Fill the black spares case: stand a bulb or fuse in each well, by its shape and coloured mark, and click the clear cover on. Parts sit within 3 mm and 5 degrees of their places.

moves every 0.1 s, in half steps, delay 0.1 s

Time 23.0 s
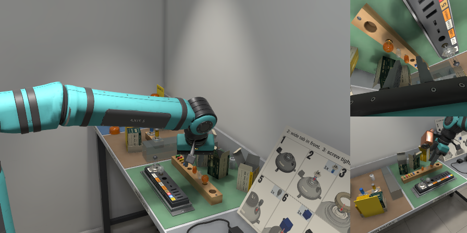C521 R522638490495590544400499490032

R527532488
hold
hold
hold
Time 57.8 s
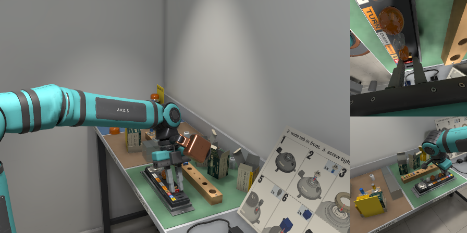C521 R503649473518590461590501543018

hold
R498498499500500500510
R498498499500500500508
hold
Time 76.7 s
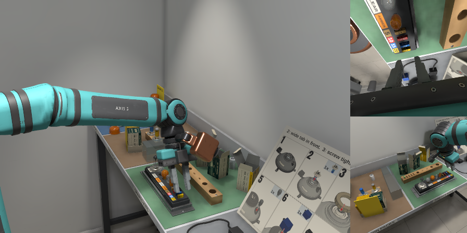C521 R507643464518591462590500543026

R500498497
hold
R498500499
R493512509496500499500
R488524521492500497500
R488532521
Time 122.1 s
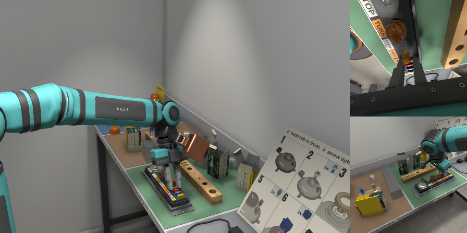C521 R501649477516592465590500543018

R500488497
R498482499497500498500
R498478499488500493500
R497482500482500491500
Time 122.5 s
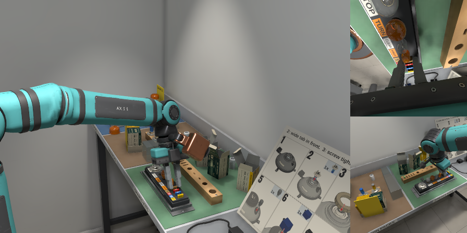C521 R501647476517592465590500543018

hold
hold
R498496499
hold
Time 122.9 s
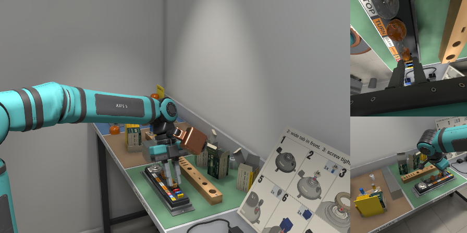C521 R501646477520588458590500543018

R498496499
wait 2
R498510499
R498520499
R498522499
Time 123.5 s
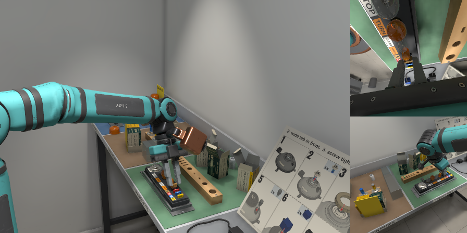C521 R501647477520588458590500543018

hold
hold
hold
hold
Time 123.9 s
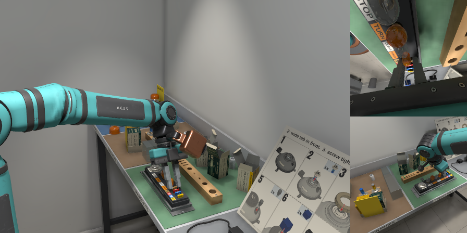C521 R501649477520588458590500543018

R500498497500500500510
R500498497500500500508
hold
hold
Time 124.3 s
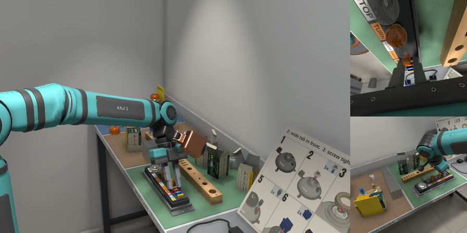C521 R501649477520588458590500543018

hold
hold
hold
hold
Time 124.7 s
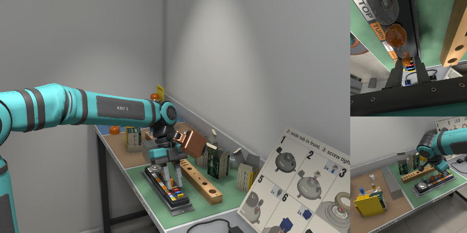C521 R501649477520588458590500543026

R497490498
R498476496
R507466478504500501500
R522464446506500502500
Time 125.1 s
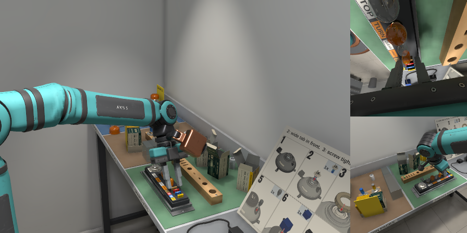C521 R501646476520588458590500543026

R532470424508500503500
R534480422508500503500
R527488440
R516494464
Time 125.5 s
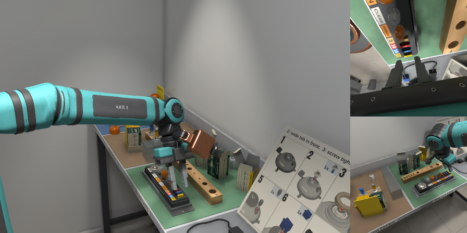C521 R507643465518591462590500543026

R506496482
hold
hold
hold
R497480500500496500500
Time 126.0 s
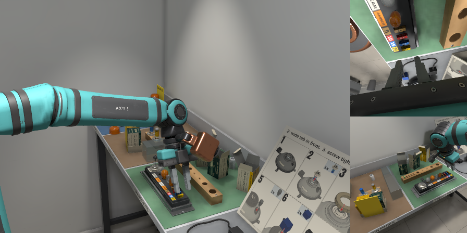C521 R508643464518591462590500543026

R494460508500488500500
R485436532500474500500
R475426557500462500540
R465438582500454500540
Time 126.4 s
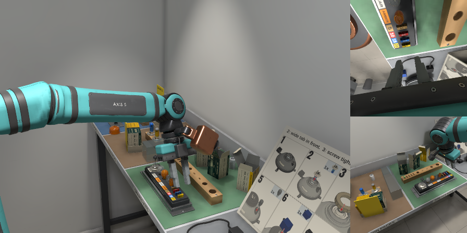C521 R506636467522591464585500552032

R460460596500450500540
R458480602503448500523
R458492602503448500500
R460498599502448501500
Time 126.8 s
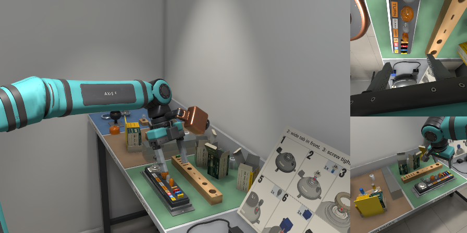C521 R499631484532591472565500576076

R460498596502446501500
R461500594502446501500
R462498593503446500500
R461498591503446500500
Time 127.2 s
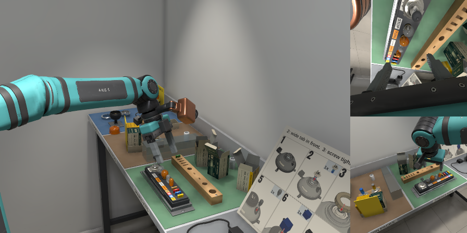C521 R494631497538591481544501590076

R464498591503448500500
R462498593502446501500
R462500593502448501500
R461500594500446500500
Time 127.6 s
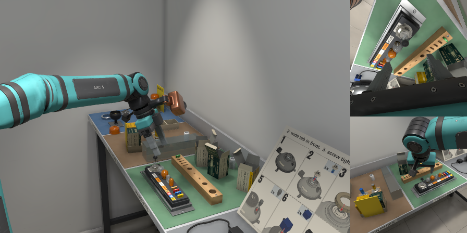C521 R488631512541591492518501598076

R460500596503446500500
R459498600503446500500
R458498605503448500500
R456504610502448501500
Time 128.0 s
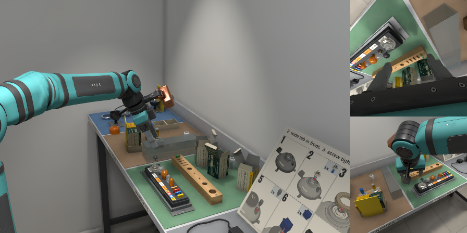C521 R482631527542591504489500599076

R455514612502450501500
R461528591502458501500
R472536564502468501500
R486530534
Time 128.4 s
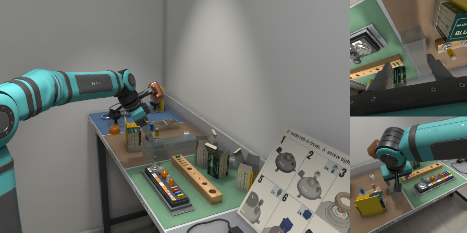C521 R476635543539591514464500593076

hold
R498506503
hold
hold
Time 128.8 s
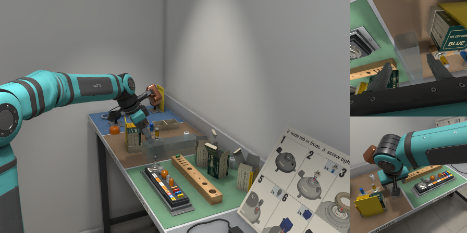C521 R476637544539591516462500593076

hold
R516502505
R537506514
R570516527
R597524539
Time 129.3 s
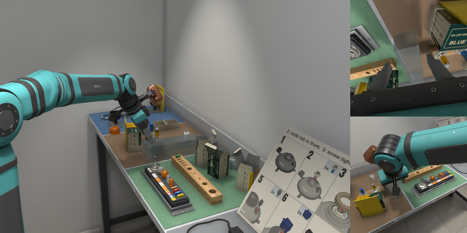C521 R478638546539591516462500593076

R613538544
R613552544
R588558534501498498500
R558556520
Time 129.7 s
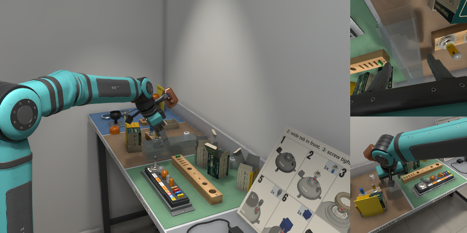C521 R497645553538591516462500593076

R527538508
hold
hold
hold
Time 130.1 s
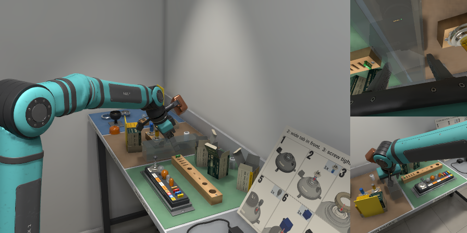C521 R500650555539591516462500592076

hold
R498498499500500500494
hold
R498496499500500500494
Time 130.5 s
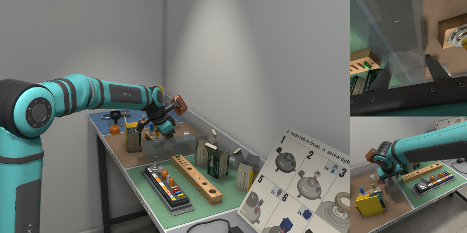C521 R500651555539591516462500592064

hold
R500496497500500500494
hold
R500498497500500500494
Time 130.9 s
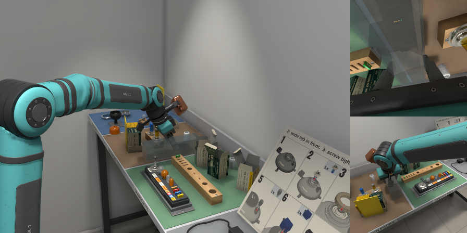C521 R500650555539591516462500592058

hold
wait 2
R498486499
R498468499
R498436496500494500500
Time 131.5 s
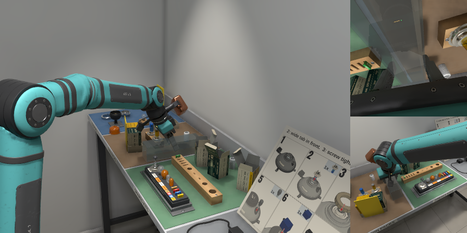C521 R500649555538591516462500592058

R497402495500482500500
R497380490500468500500
R497374485499458502500
R497382475497452500500
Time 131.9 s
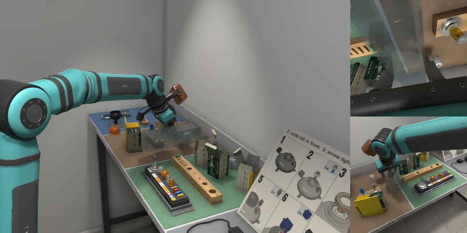C521 R500632553535591521447500585058

R495394465497448500500
R493410451497446500500
R488430437499446502500
R488452424499446502500
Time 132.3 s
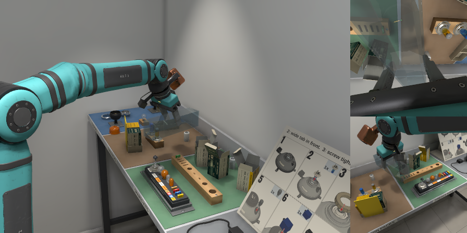C521 R499619546528592529426501567058

R487472416497446500500
R487486413498446499500
R487494413497446500500
R487496413497446500500
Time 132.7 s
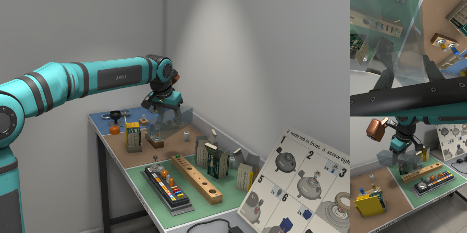C521 R498616535520592534411502546058

R488496412497446500500
R487496410497446500500
R487496410497446498500
R485496409497446498500
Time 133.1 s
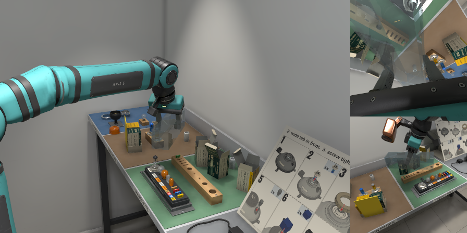C521 R496616522509592537402503518058

R485498409497446498500
R485498406497446498500
R486500402497446500500
R485512399496446499500
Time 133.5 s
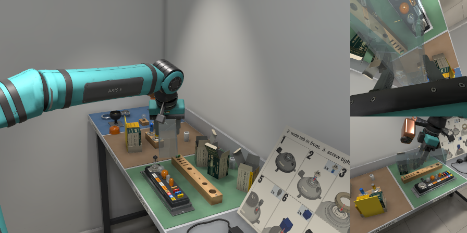C521 R494616508500593538401504489058

R485528399496446499500
R487560413497452498500
R490592436498460499500
R493608464498472499500
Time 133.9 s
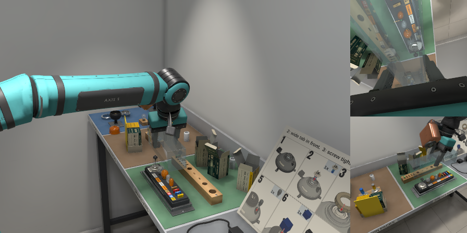C521 R492623494491593535407505463058

R495602483
R498574493
R498540496
hold
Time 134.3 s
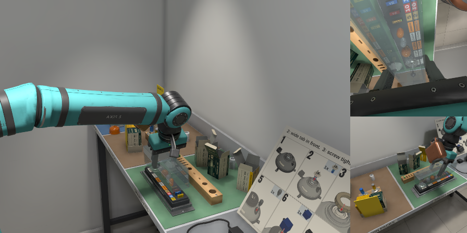C521 R492637492489593534410505457058

hold
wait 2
R497502500500500500490
R497506500498500499500
R497508500
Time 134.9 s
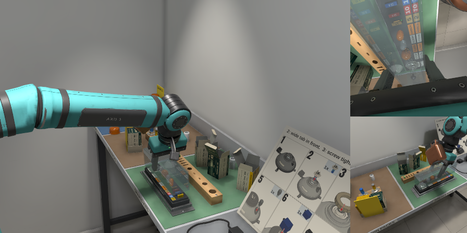C521 R492638492489593534410505457058

R497506500
R500504500
R501502498499500502500
R504502498496500505500
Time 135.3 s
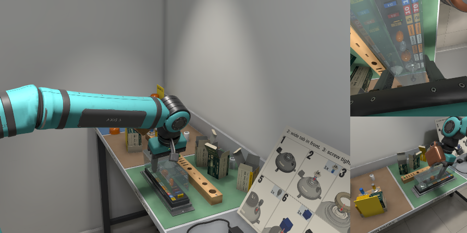C521 R492640492489594533410505457058

R504502498495500509500
R502506497500500510500
R501510496505500509500
R499512494509500507500
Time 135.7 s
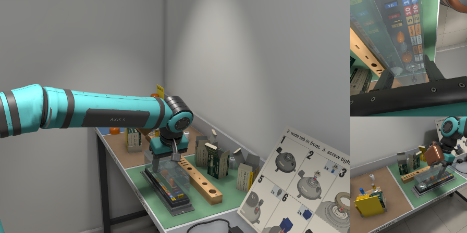C521 R493641492485593532410500457058

R499512494511500506500
R501510496509500505500
hold
R500504497503500502500
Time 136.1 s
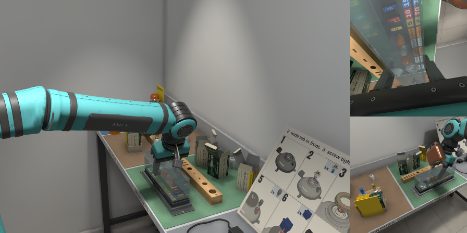C521 R493643491482591537410500457058

hold
hold
hold
hold
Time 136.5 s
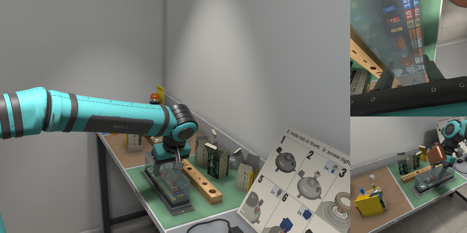C521 R493643491482591538410500457058

hold
hold
hold
hold
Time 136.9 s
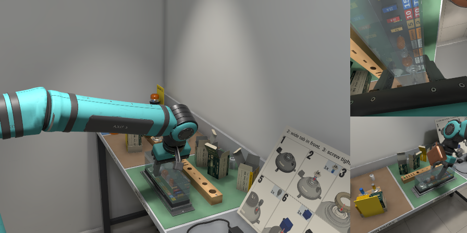C521 R493643491482591538410500457058

hold
hold
hold
hold
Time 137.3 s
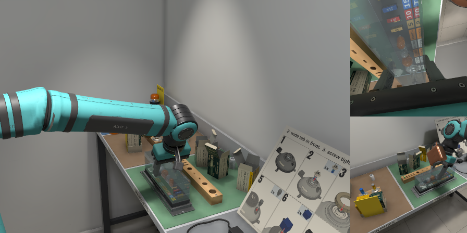C521 R493643491482591538410500457058

hold
hold
hold
hold
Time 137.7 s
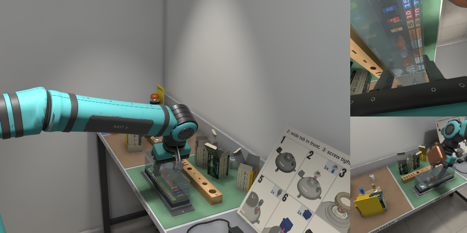C521 R493643491482591538410500457058

hold
hold
hold
R497492500494500498500
